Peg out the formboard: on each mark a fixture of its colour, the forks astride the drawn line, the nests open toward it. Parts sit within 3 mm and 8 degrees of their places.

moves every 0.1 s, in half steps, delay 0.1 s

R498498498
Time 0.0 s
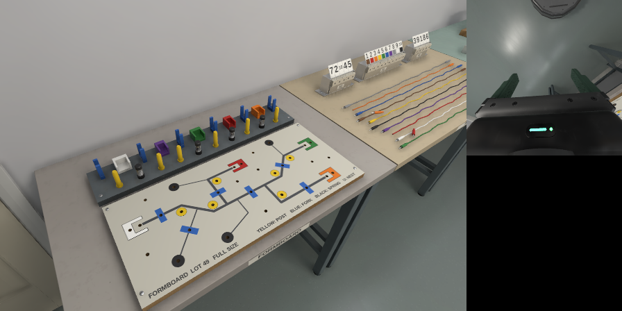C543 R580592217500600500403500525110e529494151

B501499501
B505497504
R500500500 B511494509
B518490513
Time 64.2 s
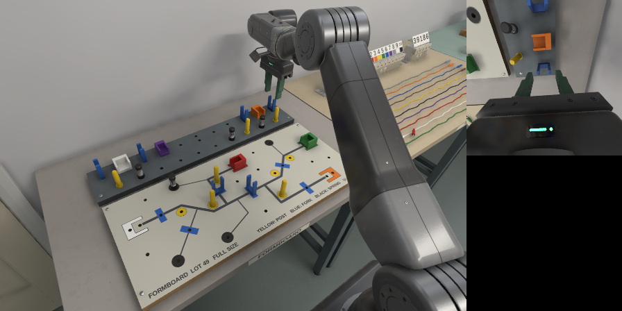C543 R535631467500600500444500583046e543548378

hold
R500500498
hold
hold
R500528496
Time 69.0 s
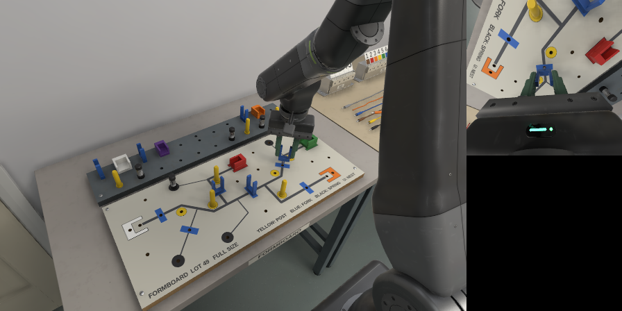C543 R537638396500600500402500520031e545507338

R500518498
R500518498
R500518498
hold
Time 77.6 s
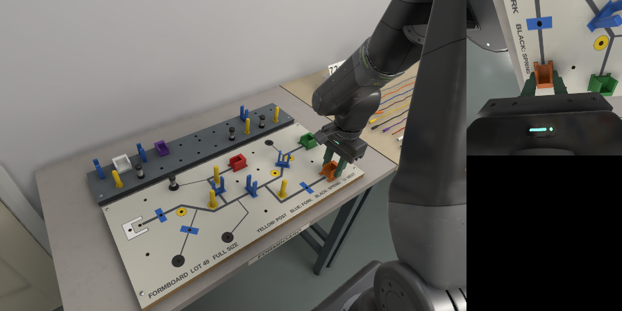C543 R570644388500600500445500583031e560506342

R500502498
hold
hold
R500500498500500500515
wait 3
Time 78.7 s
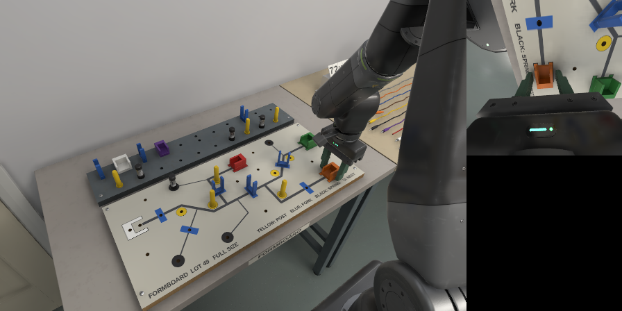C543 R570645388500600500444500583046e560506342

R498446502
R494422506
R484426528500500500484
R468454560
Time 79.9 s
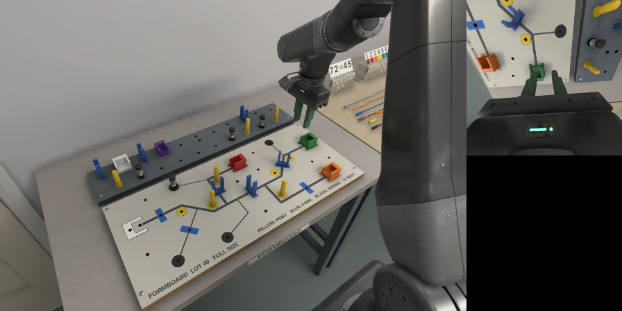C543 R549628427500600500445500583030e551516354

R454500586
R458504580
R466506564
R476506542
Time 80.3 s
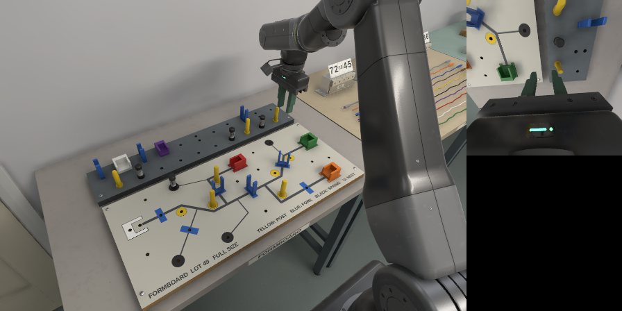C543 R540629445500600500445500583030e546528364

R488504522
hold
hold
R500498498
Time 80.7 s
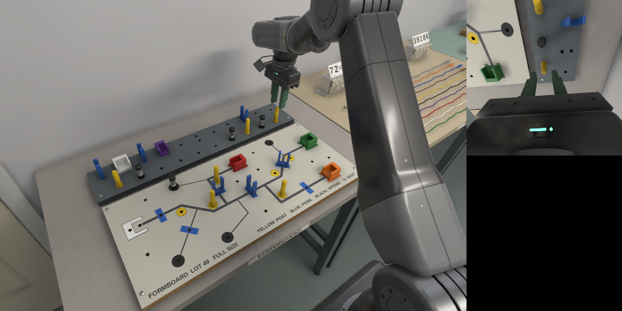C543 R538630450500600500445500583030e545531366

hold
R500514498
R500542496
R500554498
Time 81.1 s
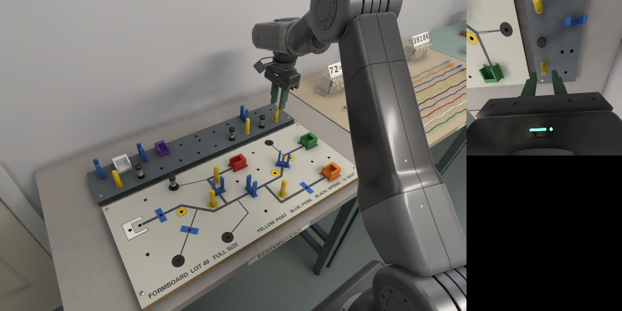C543 R538634450500600500445500583030e544532368

R500544498
R500524498
hold
R500498498
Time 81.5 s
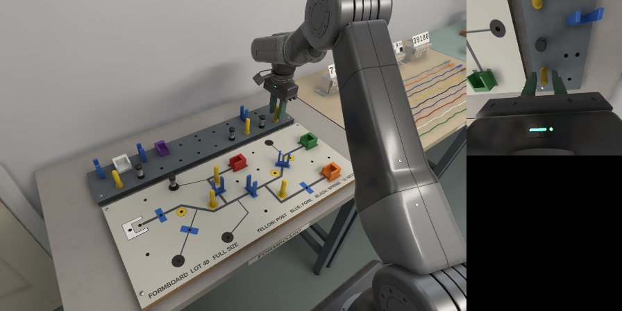C543 R538641450500600500445500583030e544535370

R500498498500500500470
R500498498
hold
hold
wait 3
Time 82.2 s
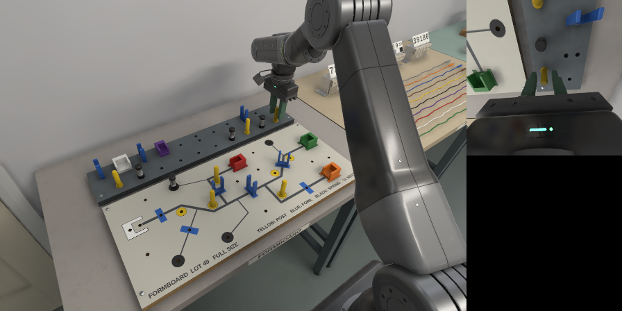C543 R538641450500600500445500583015e544535370

hold
R500494498
R500478498
R500458494
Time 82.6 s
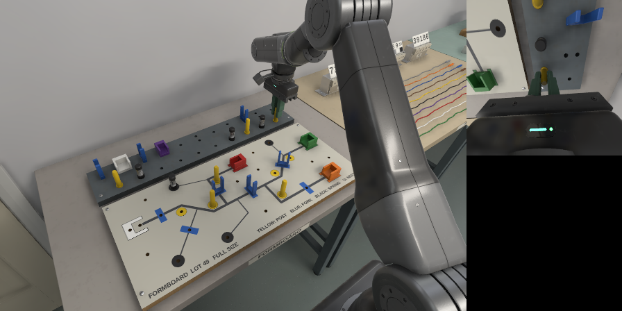C543 R538639450500600500445500583012e544535369

R502440478
R504434456
R510450428
R514476404
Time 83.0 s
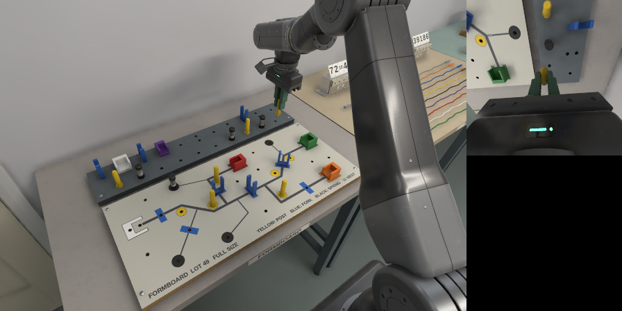C543 R539627442500600500444500583012e546523360

R514494392
R514498390
R514504390
R514510394
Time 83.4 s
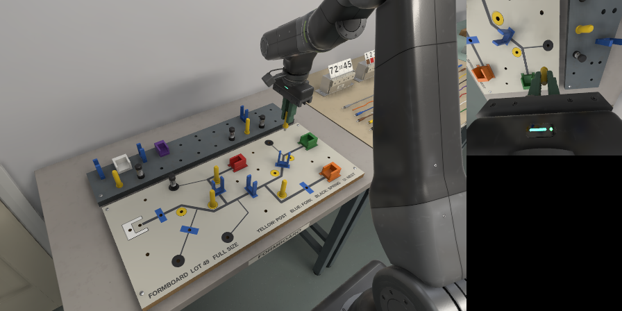C543 R542627419500600500445499583012e548511346

R512522412
R508532434
R504532462
R502524486
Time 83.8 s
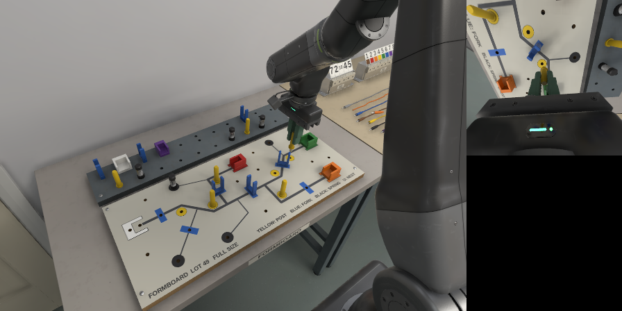C543 R544633404500600500445500583012e549507341

R500512496
R500504498
hold
hold
R500504500
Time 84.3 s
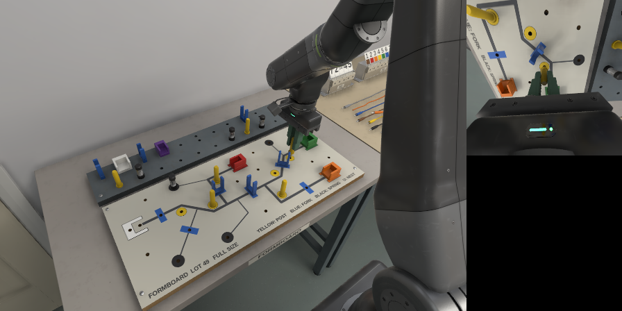C543 R544635404500600500445500583012e548508342

R500510500
R500516498
R500520498
R500520498
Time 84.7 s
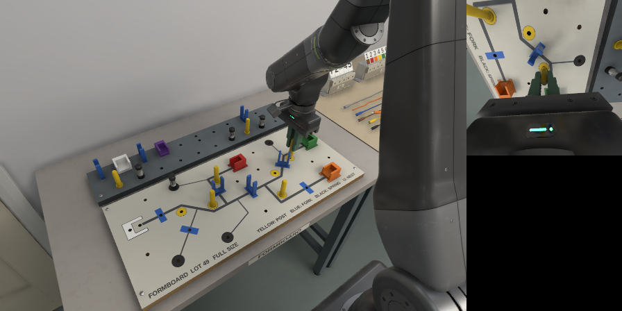C543 R544638404500600500445500583012e547510344

R500516498
R500508498
R500502498
hold
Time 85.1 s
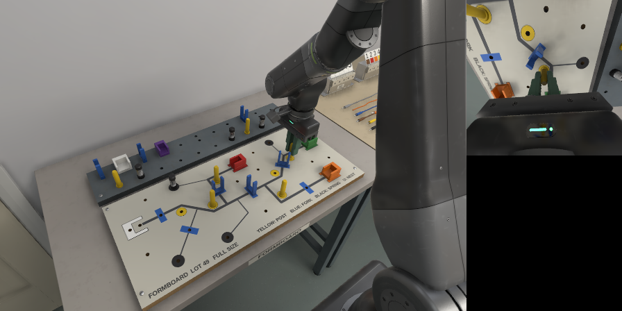C543 R544641404500600500445500583012e547511345

hold
R500500498500500500518
hold
hold
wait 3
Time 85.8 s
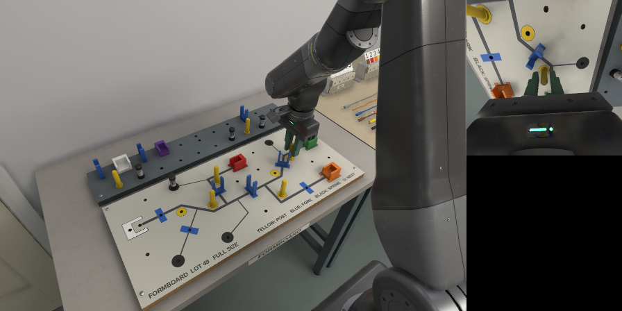C543 R544641404500600500445500583030e547511346

R500488498
R500470498
R500446500
R498420502
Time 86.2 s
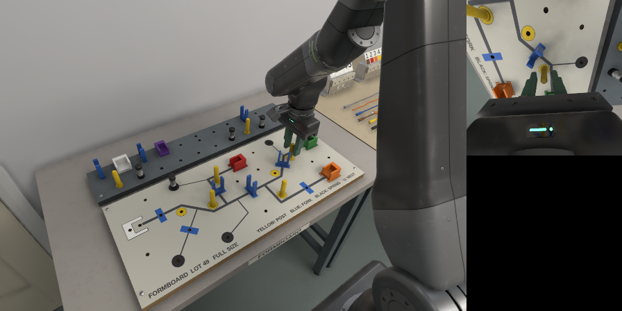C543 R544637404500600500445500583030e548508342

R488420522500500500505
R470444556
R458474582
R454490592
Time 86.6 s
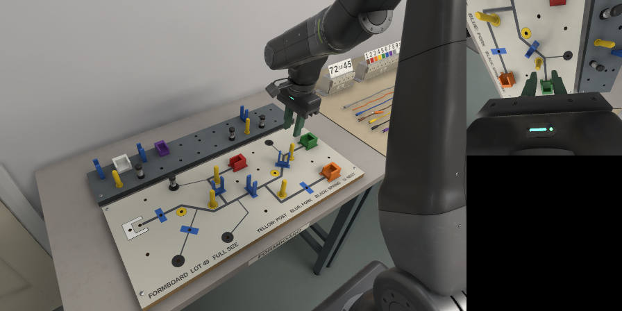C543 R539623413500600500445500583035e547508342

R454500592
R454506590
R458520582
R464536570
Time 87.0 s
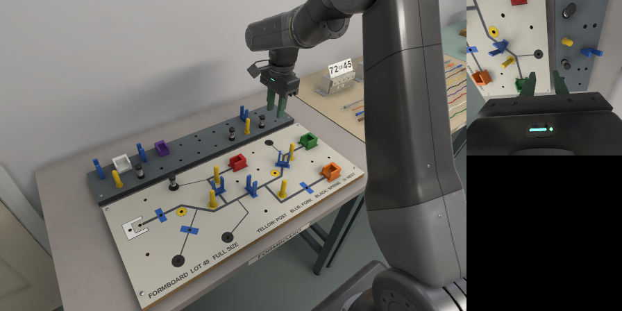C543 R530624432500600499445501583035e541520355

R474542550
R486536524
R496522506
R500508498
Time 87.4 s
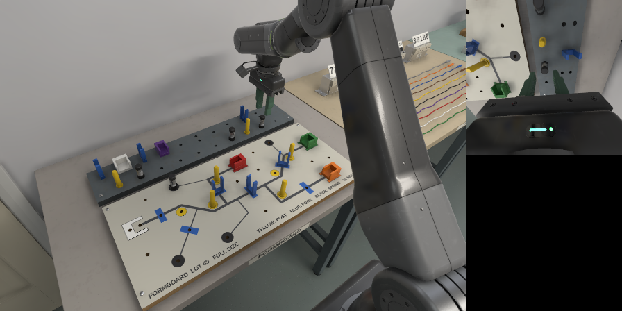C543 R525632442500600499445501583035e538528362

R500502498
hold
hold
R500530498
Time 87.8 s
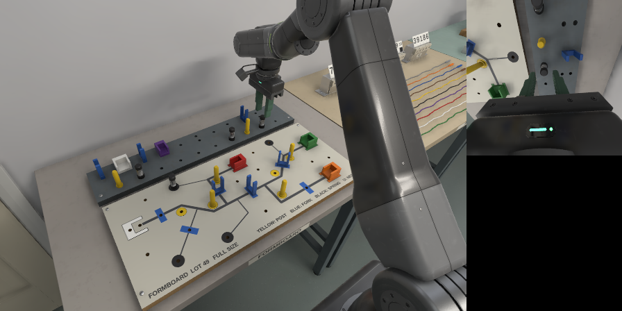C543 R525633442500600500445500583035e538528362

R502560498
R500562498
R500538498502500500500
R500516498
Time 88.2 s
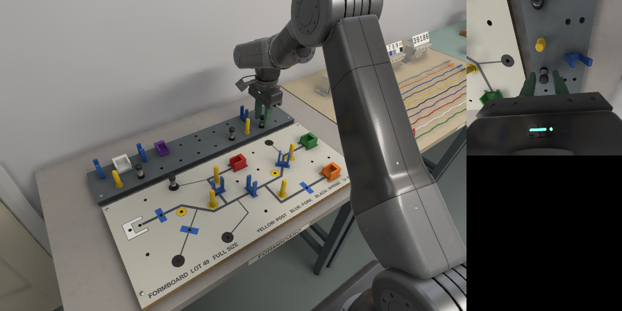C543 R525643442500600500445500583035e537533366

hold
hold
R500498498500500500465
hold
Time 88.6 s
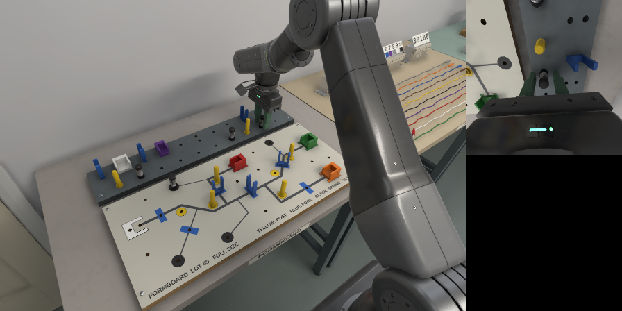C543 R525645442500600500445500583035e537533366

hold
hold
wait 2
R500496498
R500480498
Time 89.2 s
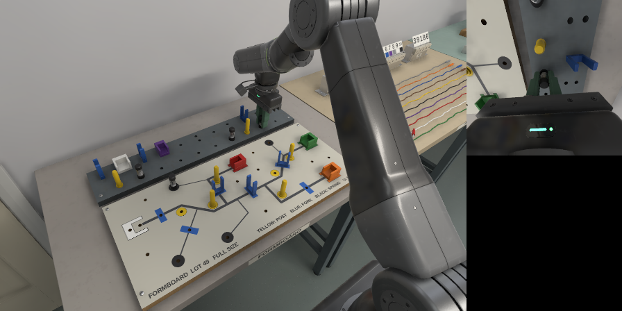C543 R525645442500600500445500583016e537533366

R502460496
R504436482
R508428462
R514452432
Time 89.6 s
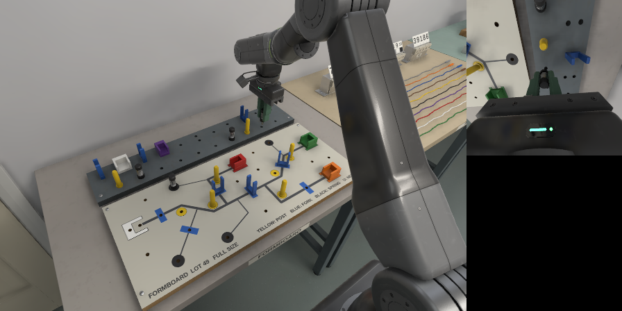C543 R526633438500600500445500583016e539525360

R518486412
R518518418
R514536442
R506538470
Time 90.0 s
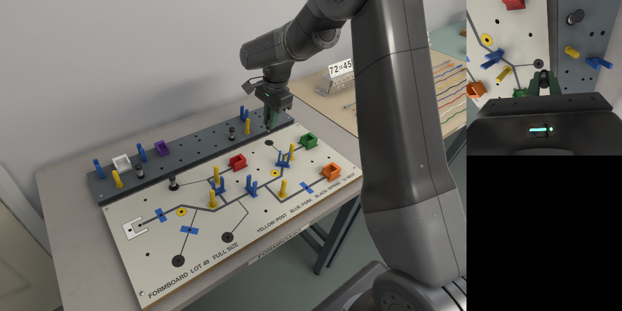C543 R529635422500600500444500583016e541517352

R502526488
R500512496
hold
hold
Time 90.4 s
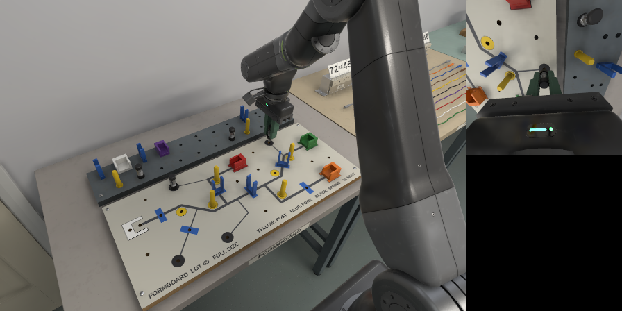C543 R529639421500600500445500583016e540518353

R500504500
R500510500
R500518498
R500520498
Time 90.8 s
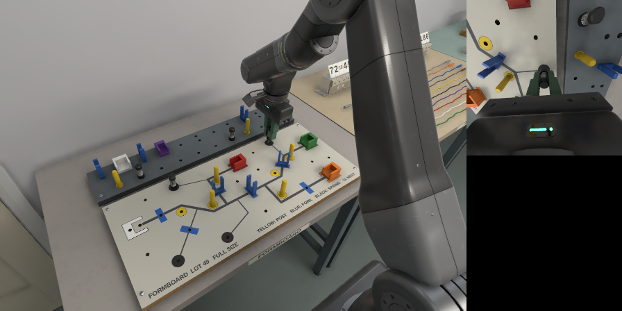C543 R529641421500600500445500583016e540520354

R500518498
R500516498
R500510498
hold
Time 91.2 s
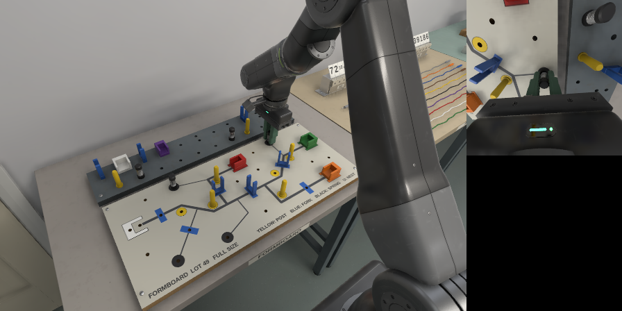C543 R529645421500600500445500583016e539521355

hold
R500502498500500500519
hold
hold
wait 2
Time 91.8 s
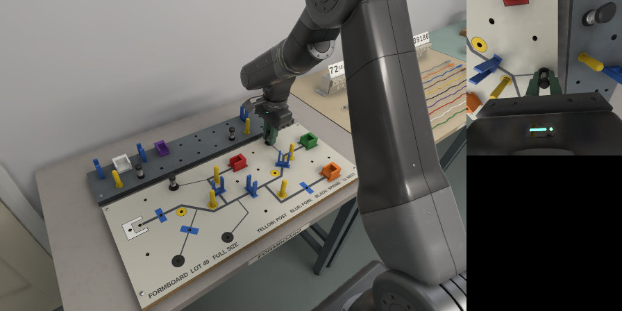C543 R529645421500600500445500583035e539521356

R502498498
R502486498
R500468498
R498442500
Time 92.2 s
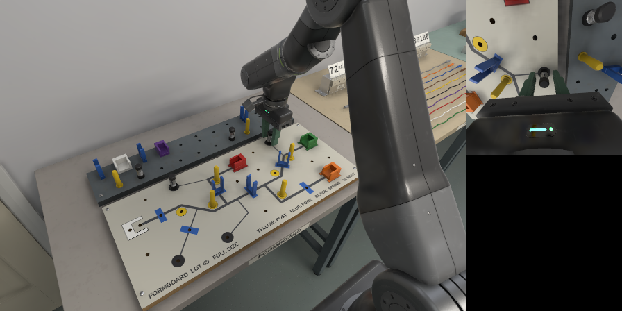C543 R529642421500600500445500583035e539520354

R498416502
R486416520500500500511
R464442554
R446474580
